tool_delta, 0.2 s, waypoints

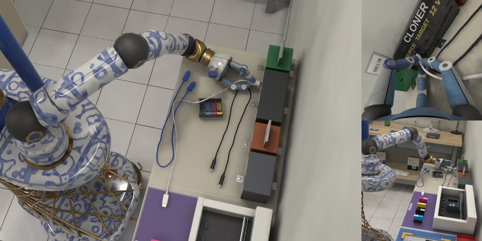R 183 1268 734, 86 19 -48, -21 98 0, 3, tips 0 -16 145, 4 4 144, -6 4 143. Base. Camera 1303, -3 90 43, 100 4 0

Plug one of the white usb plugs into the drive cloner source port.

R500498507500500500521t500526484i472482474m527484476 B500500500
